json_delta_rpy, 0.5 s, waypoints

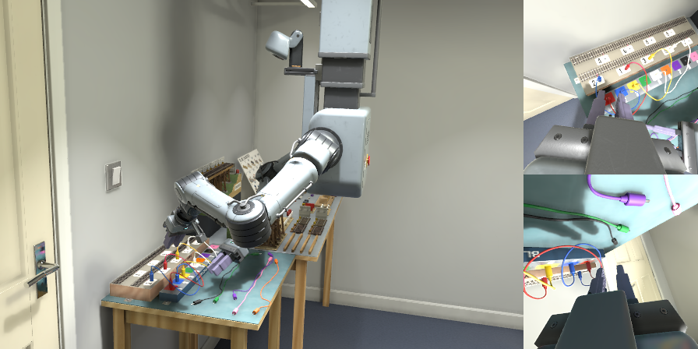R 374 167 91, 48 69 -54, -77 62 11, 22. L 498 233 193, 50 -35 -80, -57 -82 0, 22. Base. Camera -160 1652 735, 24 -95 -20, -97 -25 3

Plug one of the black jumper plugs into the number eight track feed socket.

{"right": {"position": {"x": 0.6, "y": 32.6, "z": -34.7}, "rotation": {"roll": -3.3, "pitch": -5.7, "yaw": 8.5}}, "left": {"position": {"x": -29.9, "y": 107.2, "z": 0.4}, "rotation": {"roll": -1.4, "pitch": -2.4, "yaw": 5.1}}, "base": {"forward": -0.1, "left": 0.2, "turn_left": 0.0}}
